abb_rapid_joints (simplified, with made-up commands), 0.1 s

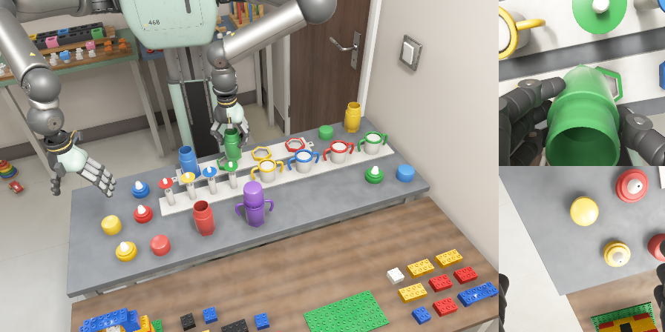R joints 109 28 -127 81 -65 20 52, 616 -241 214, 0 0 -100, 0 100 0, 126, tips 0 -75 145, 23 74 147, 0 74 147, -23 74 147. L joints 98 36 -118 130 -68 -11 -91, 368 160 139, 0 0 -100, -2 -100 0, 48, tips 0 35 144, 23 -23 146, 0 -31 147, -23 -23 146. Torso joints 822. Base. Camera 1356 236 933, -73 -2 -68, 4 100 -7
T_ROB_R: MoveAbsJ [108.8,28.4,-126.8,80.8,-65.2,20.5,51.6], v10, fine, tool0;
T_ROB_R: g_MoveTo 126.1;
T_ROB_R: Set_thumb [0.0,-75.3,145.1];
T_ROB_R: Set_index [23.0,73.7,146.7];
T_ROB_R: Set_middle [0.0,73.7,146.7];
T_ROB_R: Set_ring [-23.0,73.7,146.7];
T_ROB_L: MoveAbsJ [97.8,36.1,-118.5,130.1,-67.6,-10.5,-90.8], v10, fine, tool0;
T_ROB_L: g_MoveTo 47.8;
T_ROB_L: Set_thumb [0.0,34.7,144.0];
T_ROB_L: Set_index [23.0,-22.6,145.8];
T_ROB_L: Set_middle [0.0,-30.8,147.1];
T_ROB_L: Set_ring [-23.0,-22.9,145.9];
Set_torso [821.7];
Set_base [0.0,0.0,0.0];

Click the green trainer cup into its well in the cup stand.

T_ROB_R: MoveAbsJ [108.8,28.4,-126.7,80.9,-65.2,20.4,51.7], v10, fine, tool0;
T_ROB_R: Set_index [23.0,73.6,146.8];
T_ROB_R: Set_middle [0.0,73.6,146.8];
T_ROB_R: Set_ring [-23.0,73.6,146.8];
T_ROB_L: MoveAbsJ [93.3,30.8,-118.9,129.8,-66.7,-15.0,-85.8], v400, fine, tool0;
T_ROB_L: g_MoveTo 33.3;
T_ROB_L: Set_thumb [0.0,-11.8,121.3];
T_ROB_L: Set_index [23.0,2.2,135.8];
T_ROB_L: Set_middle [0.0,3.2,135.1];
T_ROB_L: Set_ring [-23.0,2.0,135.8];
